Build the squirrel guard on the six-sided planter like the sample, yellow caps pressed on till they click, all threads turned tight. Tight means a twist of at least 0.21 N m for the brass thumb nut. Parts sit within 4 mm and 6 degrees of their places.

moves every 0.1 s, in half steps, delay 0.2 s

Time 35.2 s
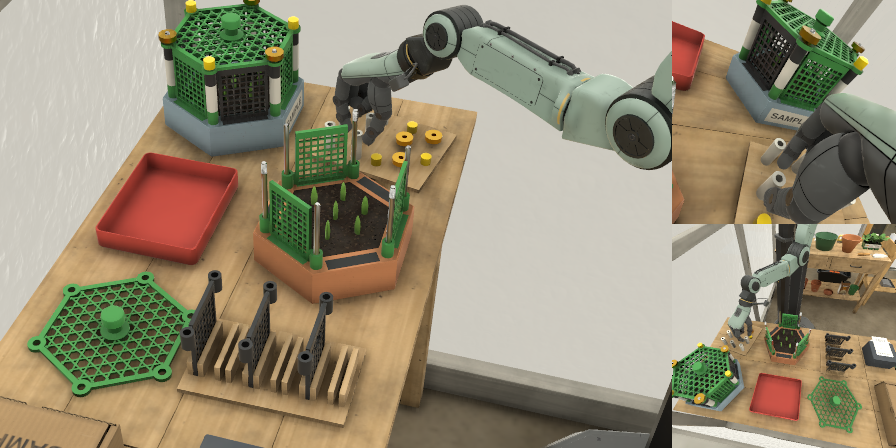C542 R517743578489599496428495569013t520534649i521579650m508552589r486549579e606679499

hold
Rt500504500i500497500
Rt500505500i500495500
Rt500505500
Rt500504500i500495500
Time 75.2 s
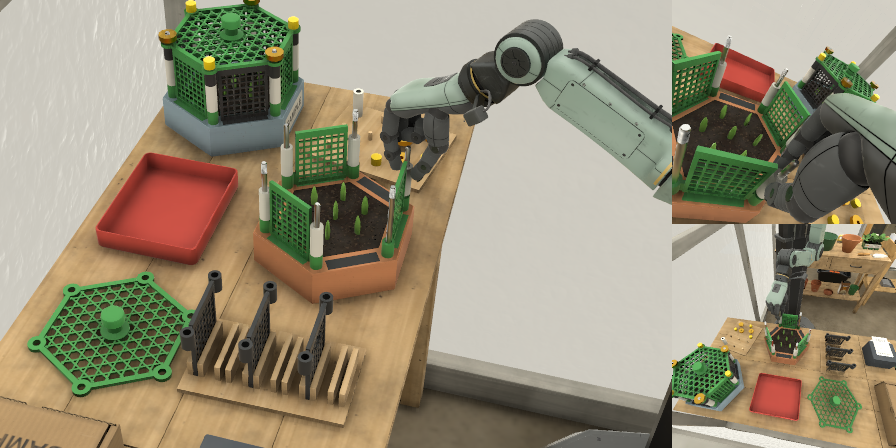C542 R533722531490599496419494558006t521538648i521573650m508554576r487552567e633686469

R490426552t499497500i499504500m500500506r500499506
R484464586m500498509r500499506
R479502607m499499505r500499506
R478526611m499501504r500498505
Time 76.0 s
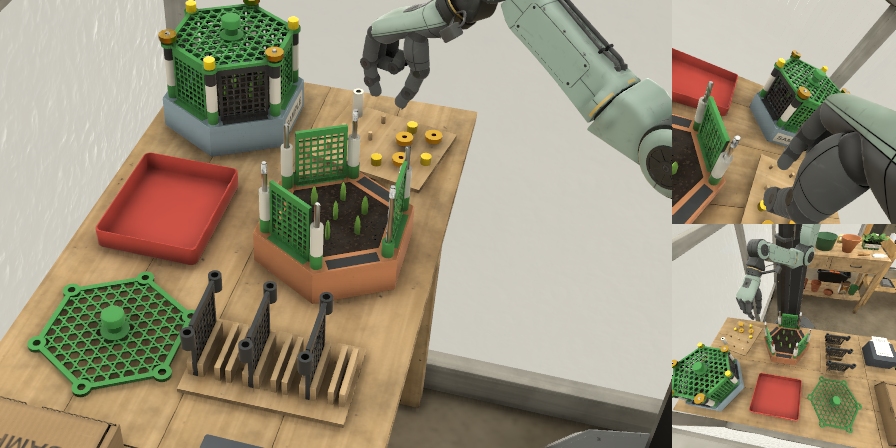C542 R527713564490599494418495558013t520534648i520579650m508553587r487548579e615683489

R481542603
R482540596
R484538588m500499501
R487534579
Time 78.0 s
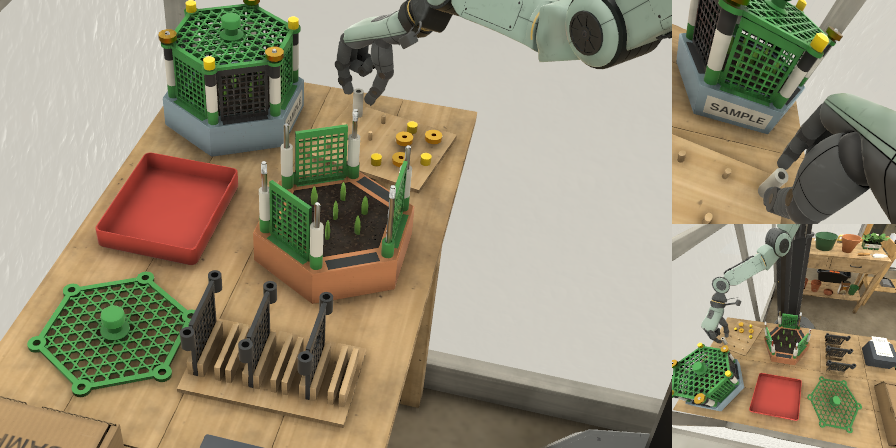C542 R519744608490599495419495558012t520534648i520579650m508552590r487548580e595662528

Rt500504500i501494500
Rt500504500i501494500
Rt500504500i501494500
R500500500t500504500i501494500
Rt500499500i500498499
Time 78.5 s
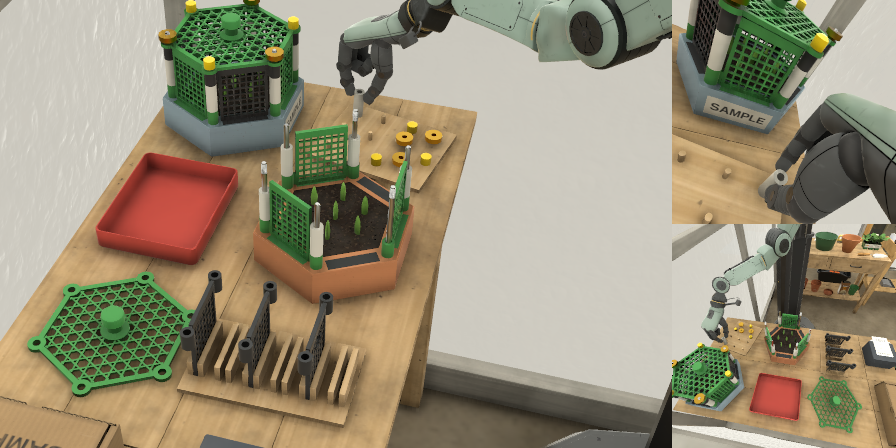C542 R519744608490599495419495558006t520537648i521573650m508552590r487548580e595662528

Rt500504499i500494498m500500499r500500499
Rt500509497i501491496m500500496r500500496
R500496498t501513496i502488496
R500472498m500500496r500500496
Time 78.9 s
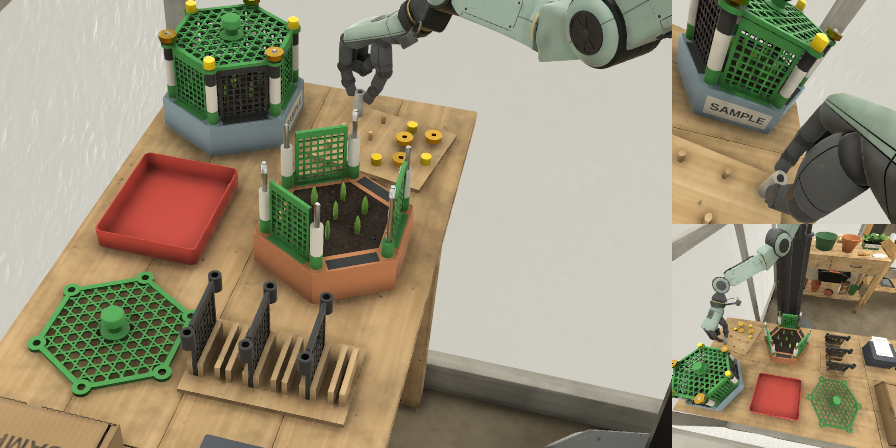C542 R519744608490599495419495558005t519537649i521570650m508552589r487548579e595662528

R499446496500498500500t503512497m500500496r500500497
R503438479500496500500m500500496r500500497
R504438465500494500500m500500496r500500497
R503442457500492500500m500500496r500501497
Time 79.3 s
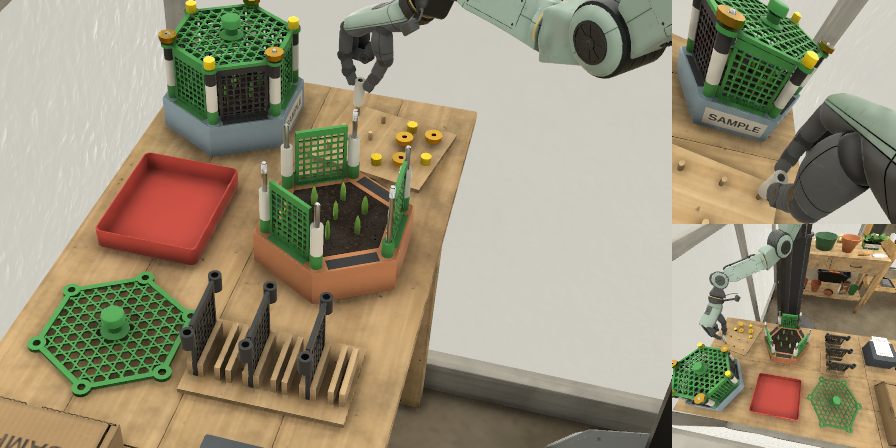C542 R519736607490599495419494558003t519539648i522570650m508552583r487549574e596664526

R503448443498492500500
R505456422498492500500m500500497r500501497
R505460406498490500500
R507460393498490498500m500501497r500501497
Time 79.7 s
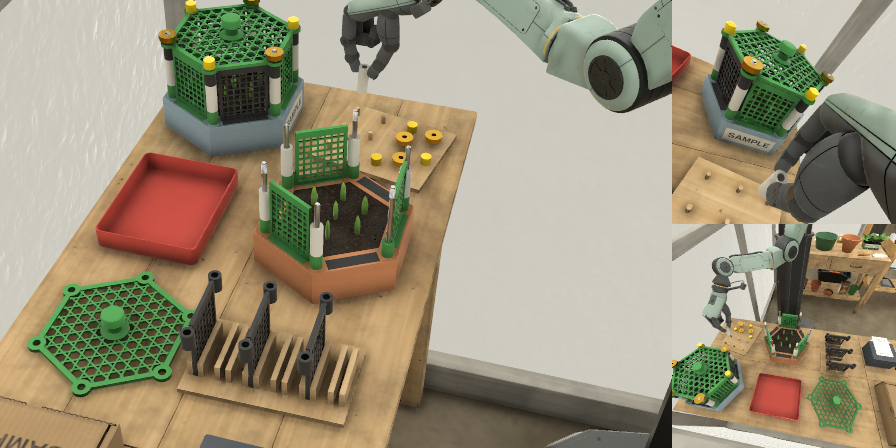C542 R520723596489599495416494553003t519539648i522570650m508553579r487550571e600671517

R507458385498488498500
R507458383498488500500
R507458383498488500500
R507458381498488498500
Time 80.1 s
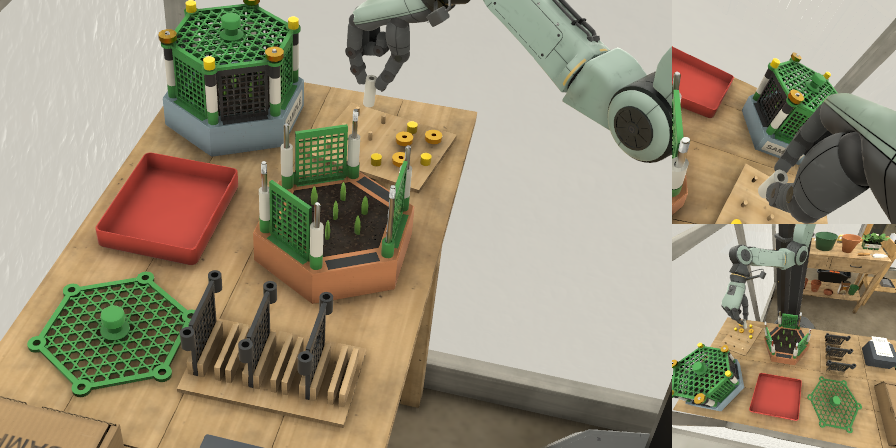C542 R521714572490599494412494547003t519539648i522570650m508554576r487551568e607679502

R507458381498488498500
R507458381498488498500
R507458381496488499500
R507458383496488501500
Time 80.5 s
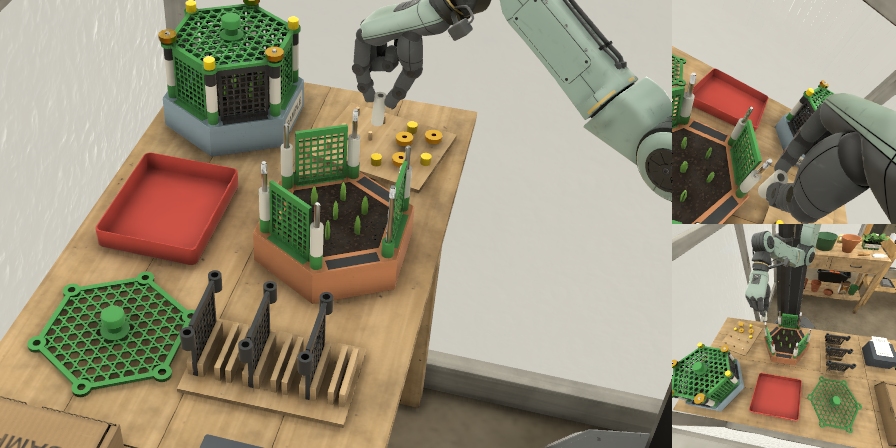C542 R523704546491599494408494539003t519539648i522570650m508554576r487551568e614683488

R507460383498488500500
R507462381498488498500
R506474391498488498500
R504508424498490500500
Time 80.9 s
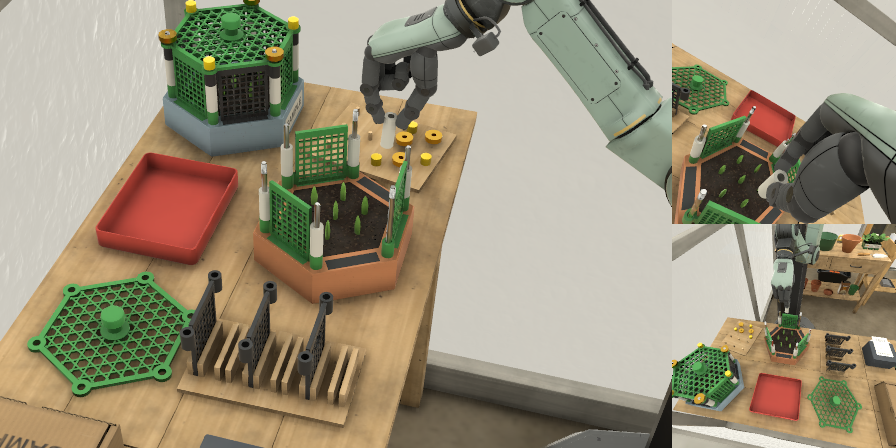C542 R525695520491599493405494532003t519539648i522570650m508554576r487551568e620685479

R501530459
R501524484
R500508498498498498500
hold
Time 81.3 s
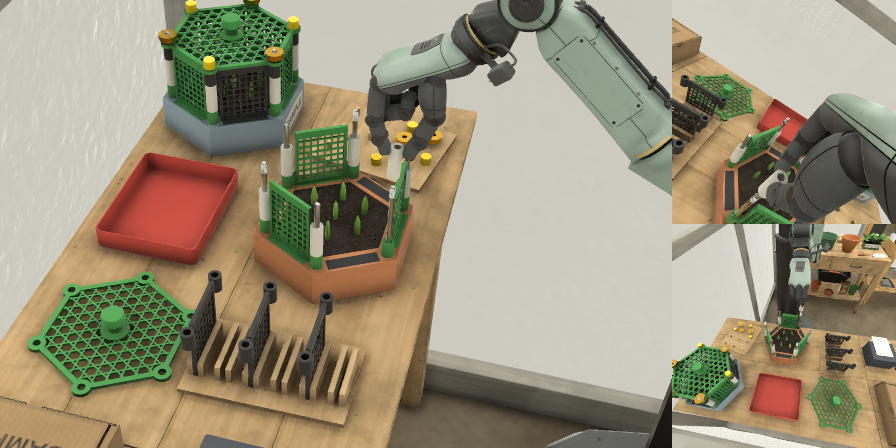C542 R526696506492599492404494527003t519539648i522570650m508554576r487551568e626686474

R500500500498500500500
Rt504512497r500501500
hold
R500502500
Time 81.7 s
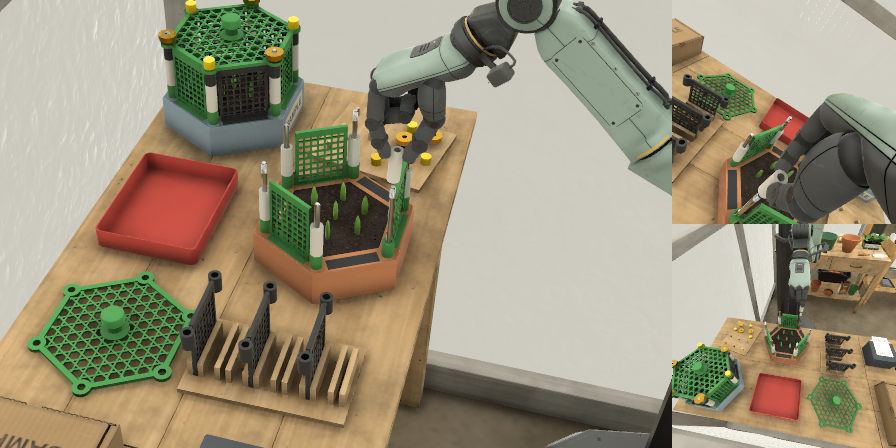C542 R526697506492599491404495527003t519539648i522570650m508554576r487551568e627686473

R496508501499500494500
R494514499496500490500
R496520499
R500518500500500498500
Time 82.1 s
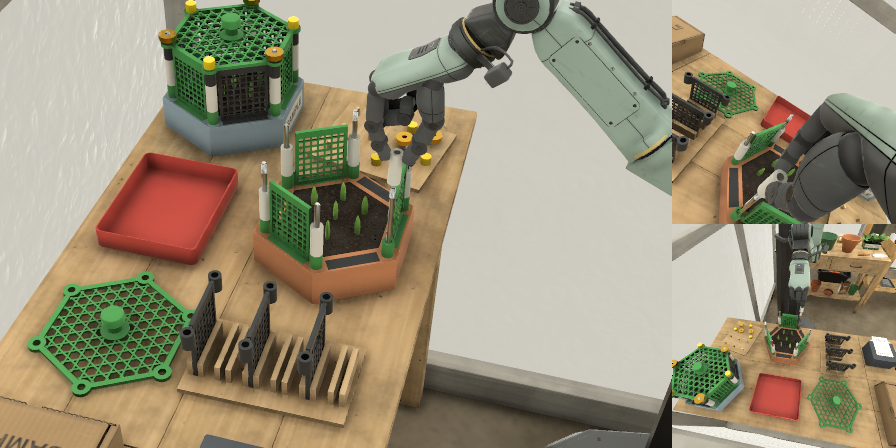C542 R526698506495599490404498527003t521539648i522570650m508554576r487551567e626686474

R502510500
hold
hold
R500492502
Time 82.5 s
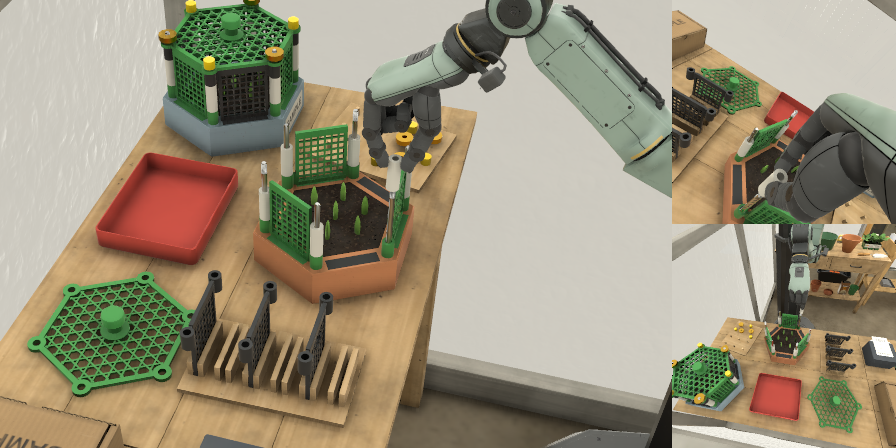C542 R526700506496599490404499527003t521539648i522570650m508554576r487551567e625685474

R500480500
R500482500
R502492500
hold
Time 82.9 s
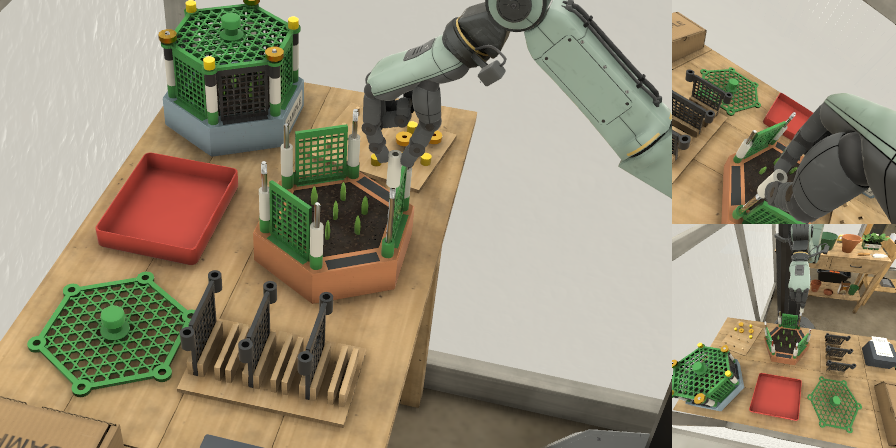C542 R526698506497599490404500527003t521539648i522570650m508554576r487551567e624686475

Rt501512497
hold
R498506502
R499512504
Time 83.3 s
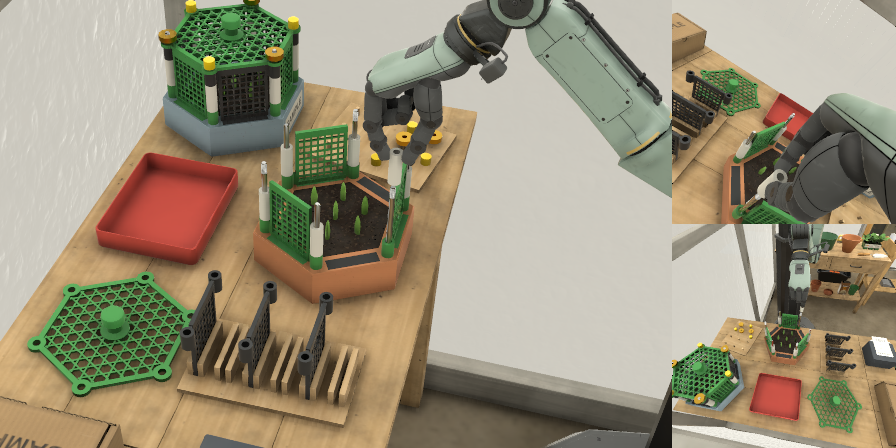C542 R526697506497599490404500527003t520539648i522570650m508554576r487551567e624685475

R500518502
R500522500
R500514500500500502500
hold
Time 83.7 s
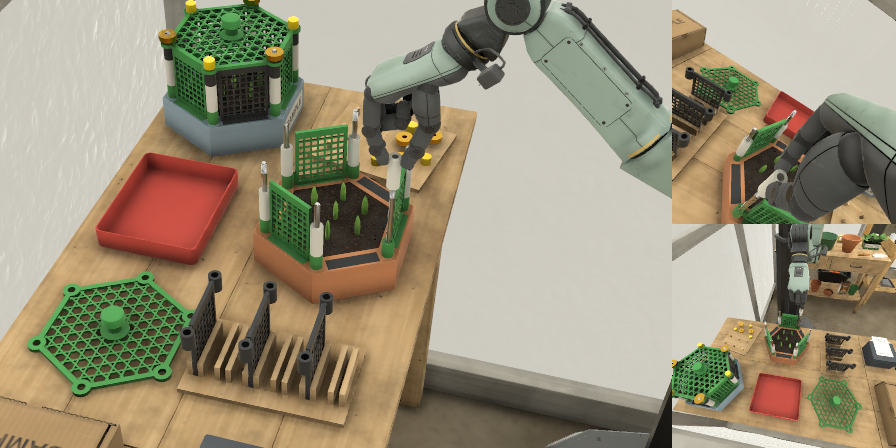C542 R526700506497599490404500527003t520539648i522570650m508554576r487551567e624686475

hold
hold
hold
R500516500
R500536498
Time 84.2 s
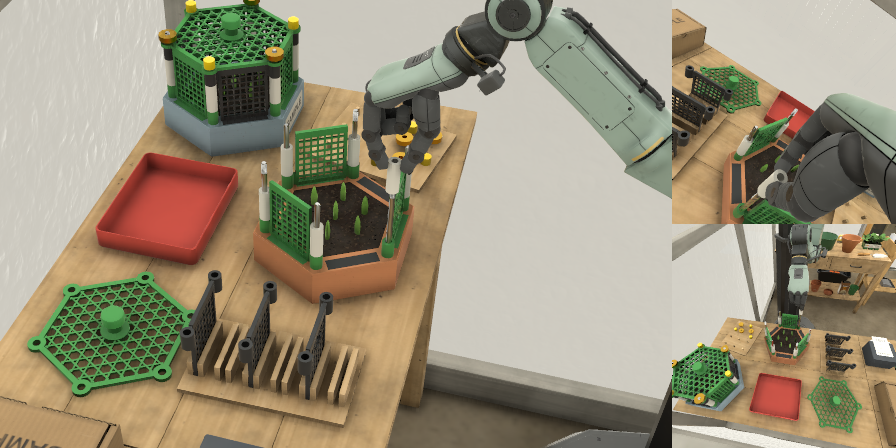C542 R526702506496599490404499527003t520539648i522570650m508554576r487551567e626686474

R502554498
R502564500
R500566500
R500564500
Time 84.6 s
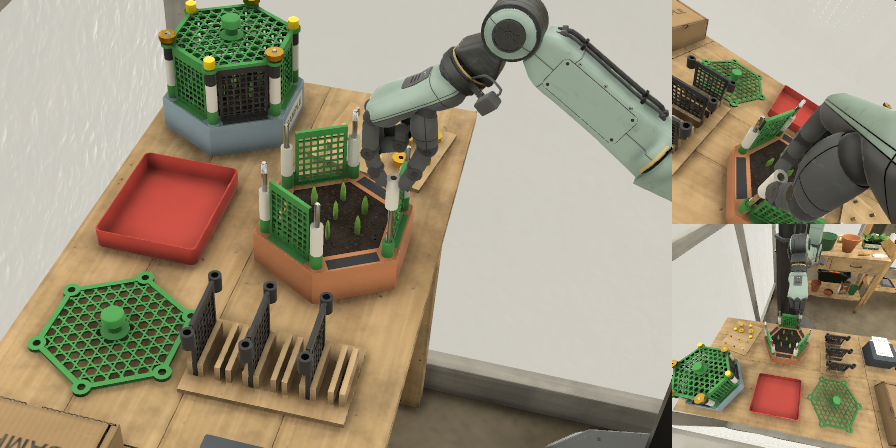C542 R526711506497599490404499526003t520539648i522570650m508554576r487551567e629686472

R500550500
R502534500
R502516500
hold
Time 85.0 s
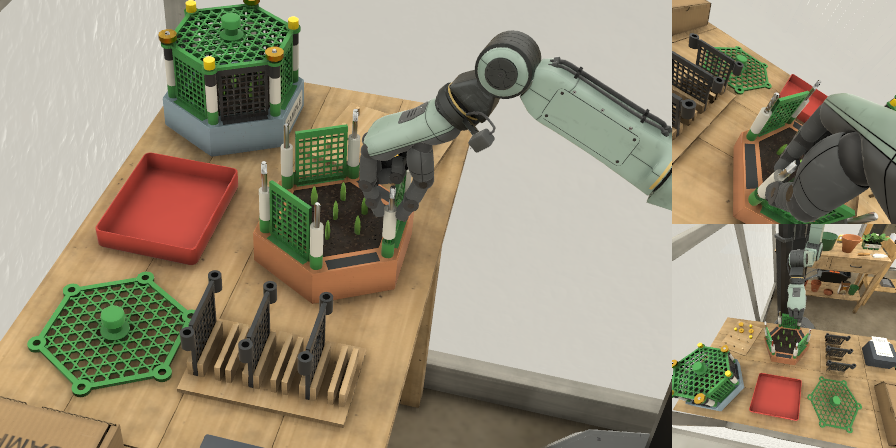C542 R526723506496599489404499526003t520539648i522570650m508554576r487552568e632686470

R500500500
hold
Rt501509497i501492498
Rt500503499i500497499
R500500500t500499500i500500499
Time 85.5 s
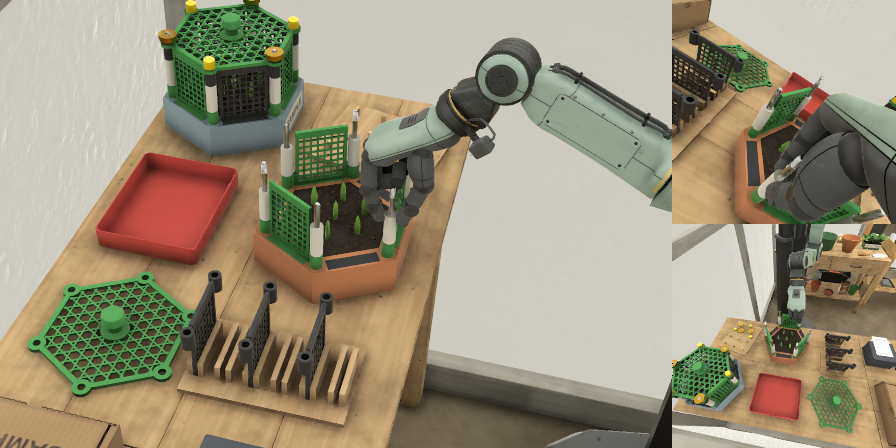C542 R526724506496599490404499527003t520539648i522570650m508554576r487551567e633686470

Ri500500499
R500496500t500499500i500501500
R500482500
R500466500t501497500i500503500
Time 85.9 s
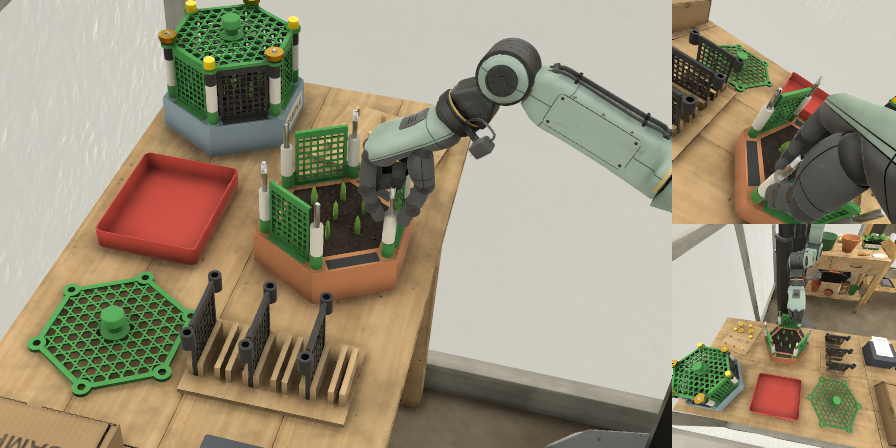C542 R526724506496599490404499527006t520538649i521572649m508554576r487551567e633686470

R500448500t500495500i499506500m500499503r500499503
R500432500t500496500m500500505r500497507
R500424500t499499500m500497507r500497508
R500426500m500499508r500498507
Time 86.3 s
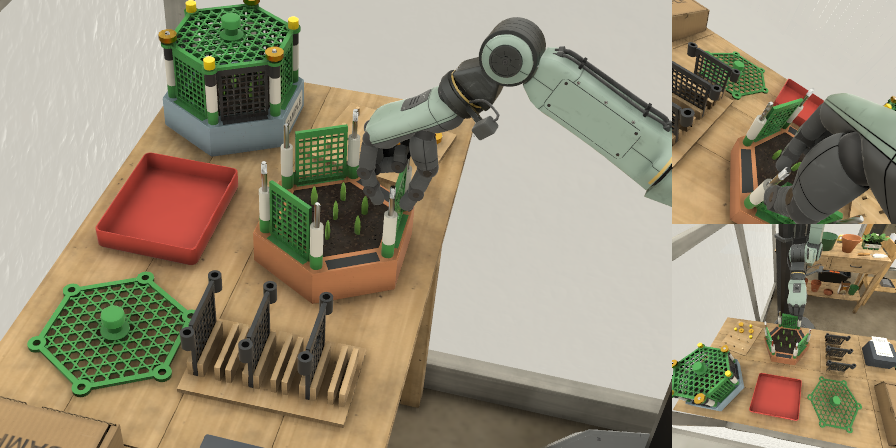C542 R526715506496599490404499527012t520534649i521576650m508553577r487551569e632686471

R500442500m500500505r500500505
R498460500m499502504
R500480500m499500503r500500502
R500494500m500500503
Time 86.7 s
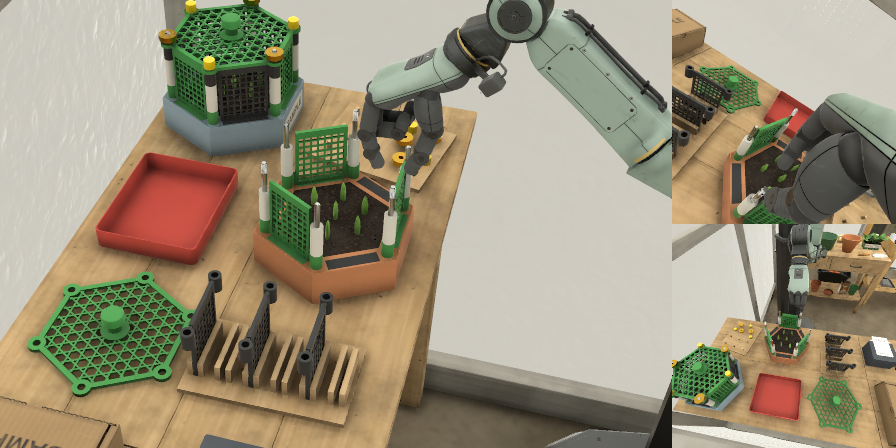C542 R526701506496599490404499527012t519534649i520578650m508552586r487548578e626686474

Rm500500503r500500501
hold
B500500501
B500500510
B500500524
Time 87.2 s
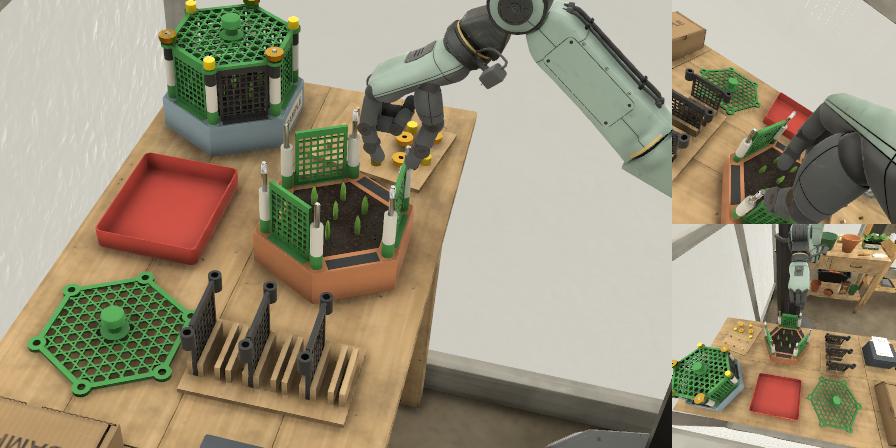C542 R526699506496599490404499527012t519534649i520578650m508552590r487548580e625686474

R500500498 B500500537
B500500542
B500500540
B500500529
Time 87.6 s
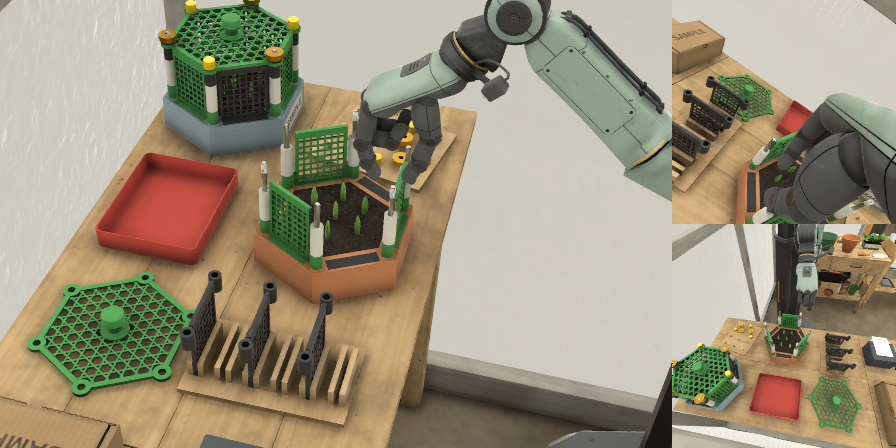C542 R524699496497599489402499519012t519534649i520578650m508552590r487548580e625686473

B500500513
hold
hold
R490496488502504500500t500503500i500497500 B500500500
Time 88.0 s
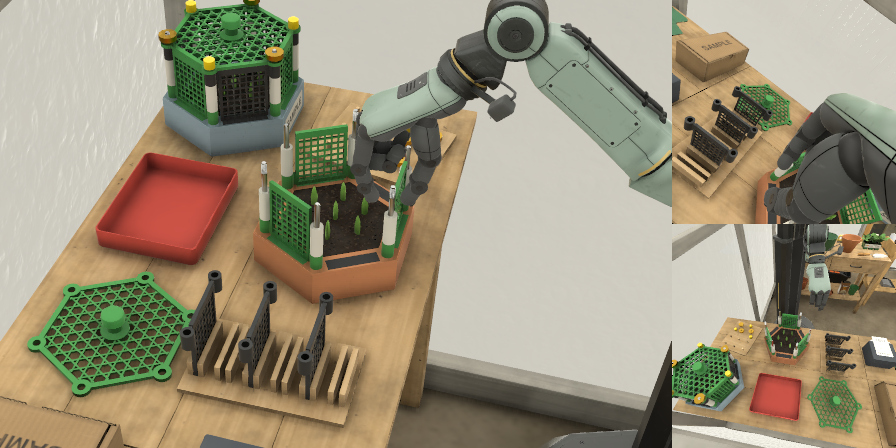C542 R523699487498599489401499511012t519534649i520578650m508552590r487548580e626686471

R477498471504508501500t500505500i500496500
R461518450504510501500i500496500
R448542434506514501500t500501500i500499500
R441552427509518503500i500499500
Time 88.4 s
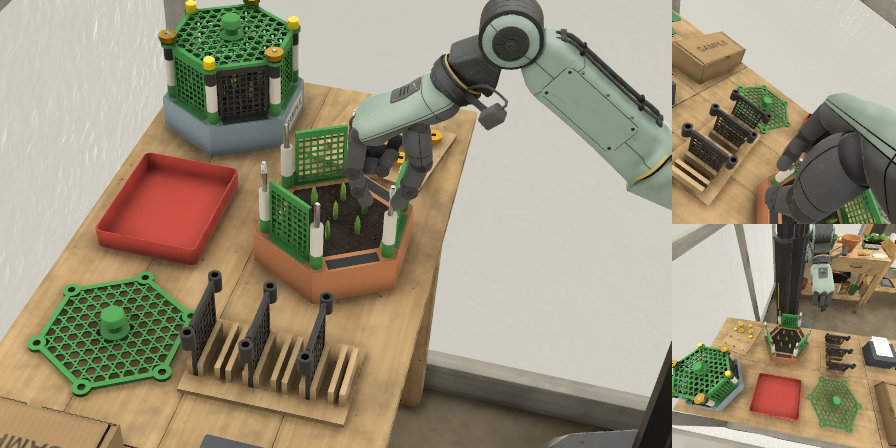C542 R520700483497600491401498516008t519537649i521576650m508552590r487548580e625685471

R439554423509518503500t500501500i500499500
R443560426507518503500t501506499i501494499m500500498r500500499
R449568436507518503500t500502500i500498500m500501500r499500500
R467564459506512501500t500503499i500497499m500500499r500500499
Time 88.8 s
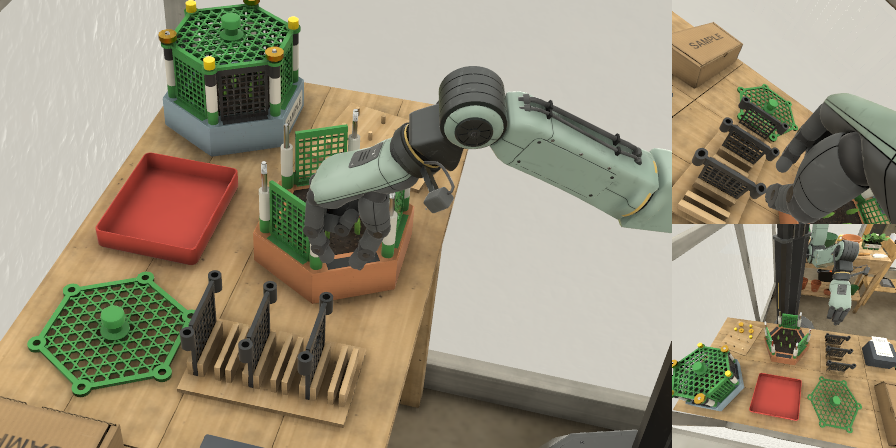C542 R507711467496600498404497528006t519538649i521574650m508552590r487548580e621685469

R487554482502506502500t500498501i500502501m500500501r500500501
R497534496500504502500
R502512500
hold
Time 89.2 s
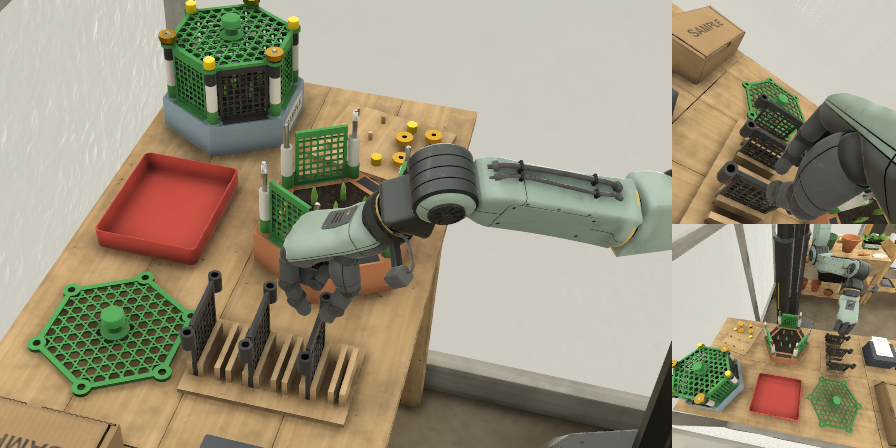C542 R501724460496600502407495536003t520540648i521572650m508552589r486548580e616685467

hold
R498514502
R500528502
R500534502
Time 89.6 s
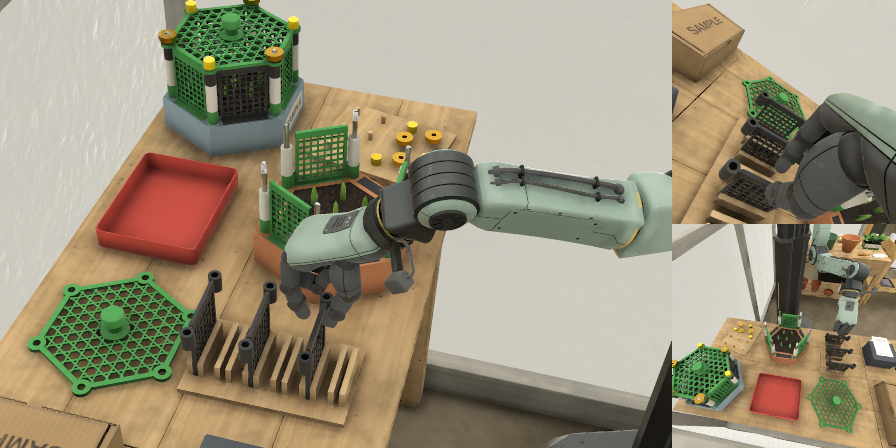C542 R501726460495600502407495536004t520539649i521573651m508552590r486548580e617685467

R500532502
R500520502
R500506500
hold
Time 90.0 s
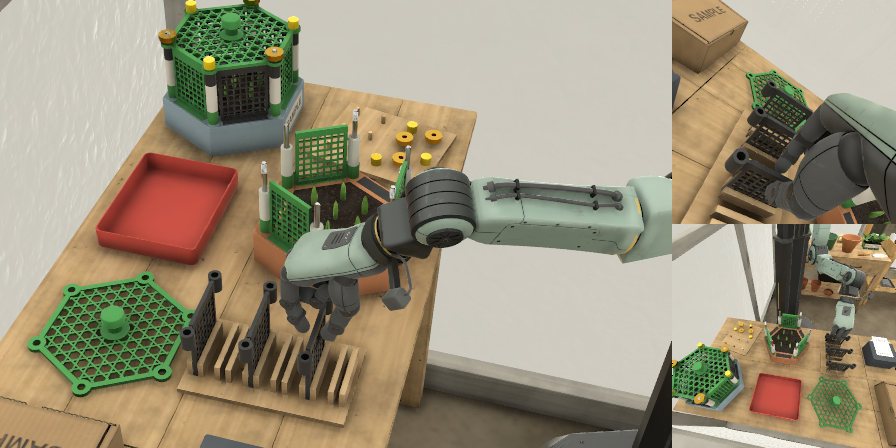C542 R501732460495600502407495536004t520539649i521573651m508552590r486548580e618685467

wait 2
Rt500503500i500497500
Rt500507500i501494500
Ri501493500
Rt500506500i501493500
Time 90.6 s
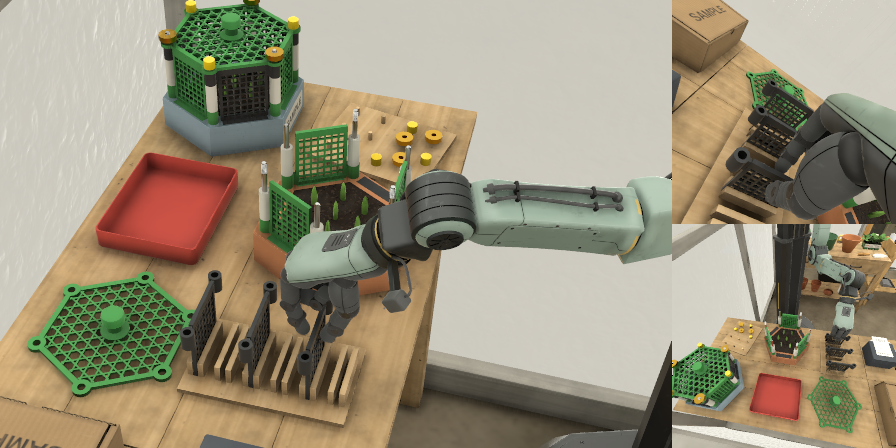C542 R501732460495600502407495536002t520541649i521572651m508552590r486548580e618685467

Rt499506499i500494499
Rt500506498i500493498m500500499r500500499
Rt501512496i502488495m500500496r500500496
Rt502516494i503484493
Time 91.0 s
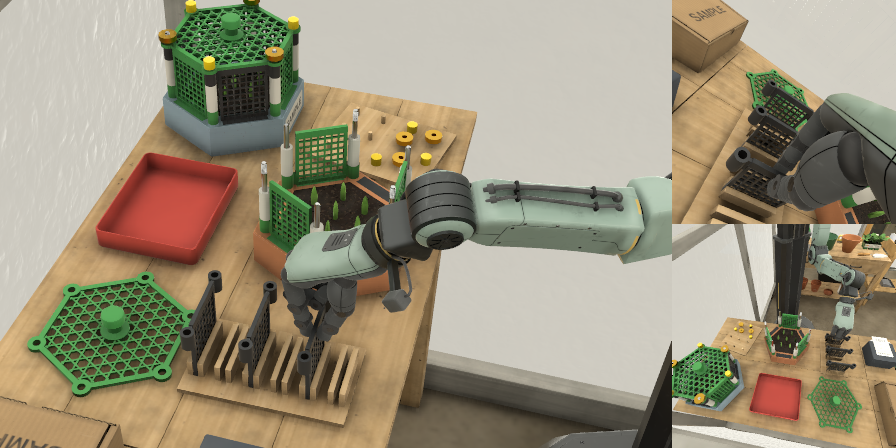C542 R501732460495600502407495536000t519545650i522566651m508552590r486548580e618685467

Rm500500496r500500496
R500498500t502516494i503483494m500500496r500500497
R500488500m500500496r500500497e502490500
R500472500m500500496r500500497e502474500
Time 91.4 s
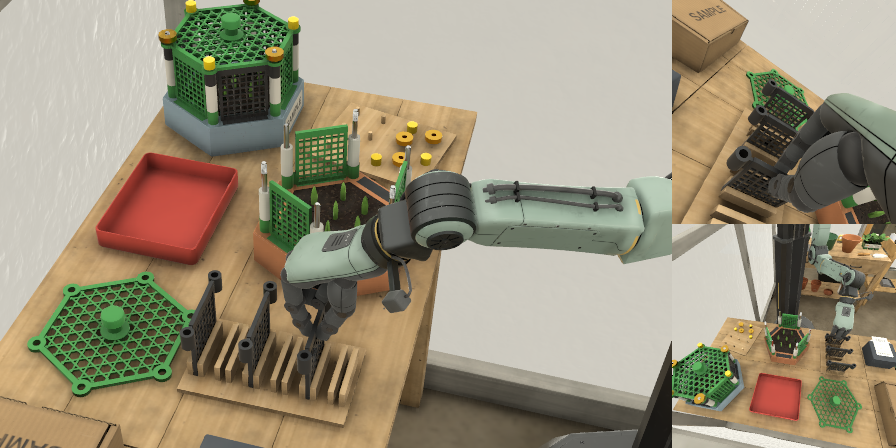C542 R501732460495600502407495536000t519547649i522566650m508552585r486548575e618685467

R500460500m500500496r500501497e502462500
R502456500e502458500
R500458500m500500497r500501497e502458500
R500468500e502462500
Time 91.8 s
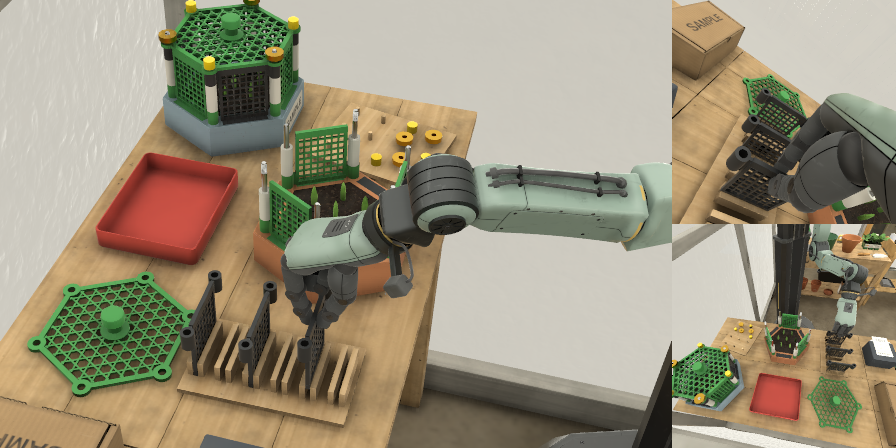C542 R501725460495600502407495536000t519547649i523566651m508553580r486549572e618680467

Rm500501498r500501497
R500498500
hold
Rm500501499r500501499
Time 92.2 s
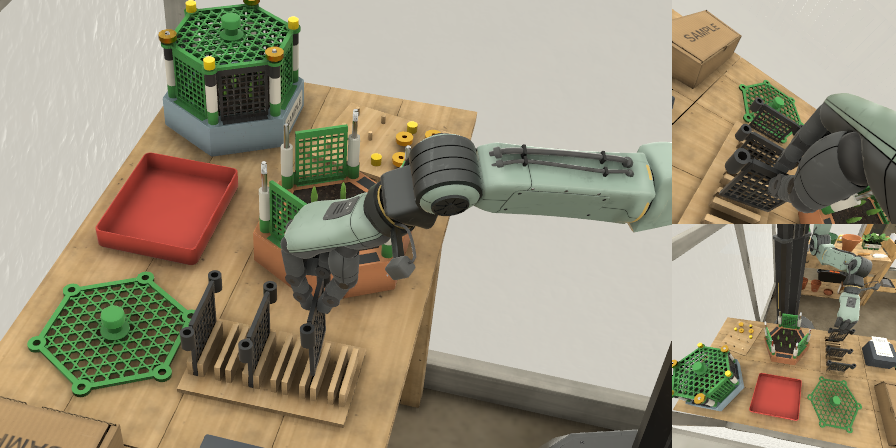C542 R501720460495600502407495536000t519547648i523566651m508553577r486550568e618672467

hold
R500496500
R500474500
R500446500
R497416509
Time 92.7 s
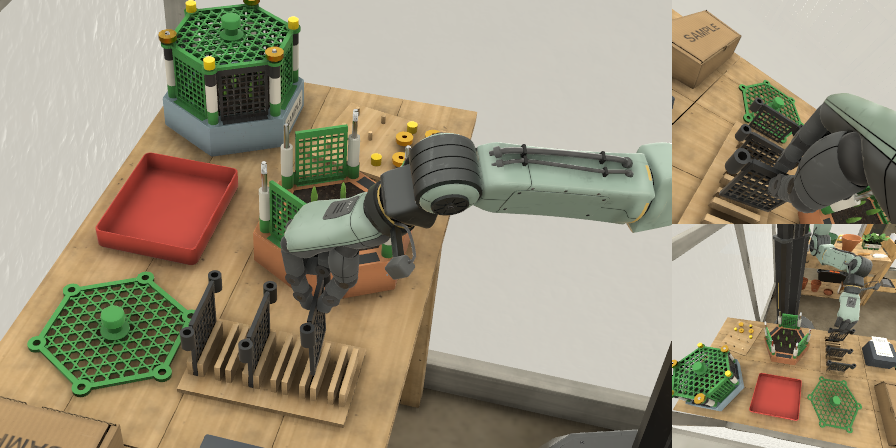C542 R501719460495600502407495536000t519547648i523566651m508554576r486551567e618673467

R494396523
R488398551
R485414578
R478434597t503516495
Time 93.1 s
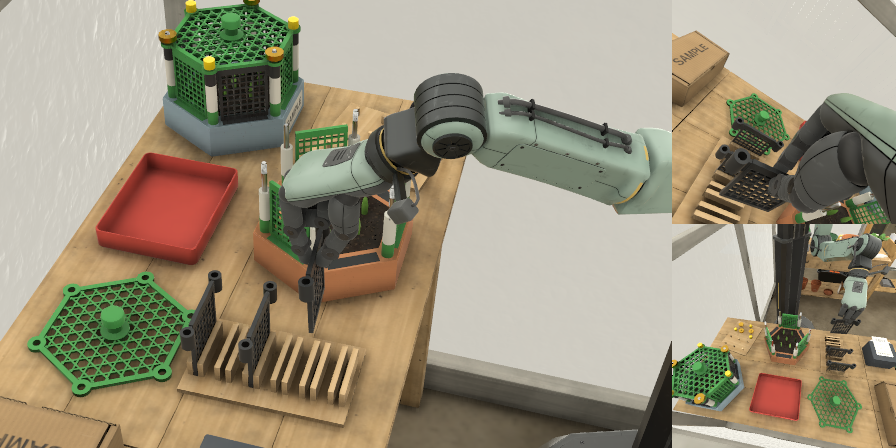C542 R500700464495600502407494536000t519547648i523566651m508554576r486551567e615672467

R476454609500502500500
R475472616
R475482618
R475486620
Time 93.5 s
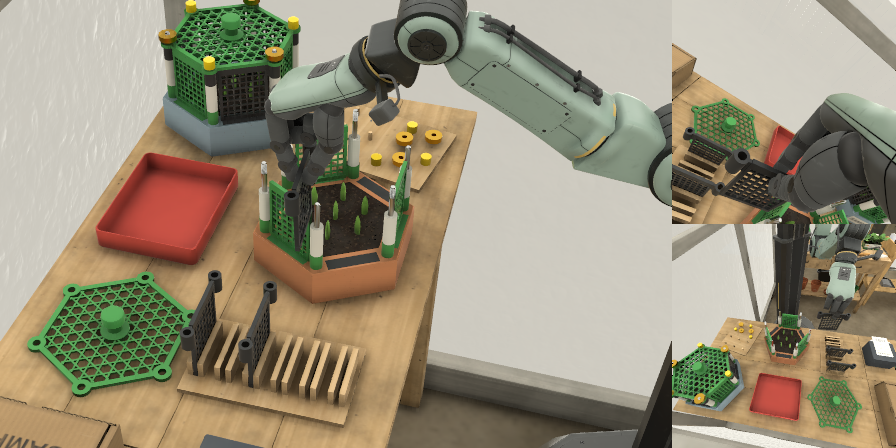C542 R495687486495600501407495537000t519547649i523566651m508554576r486551567e605670471

R475488620
R475488618502502500500
R476490613
R482502588
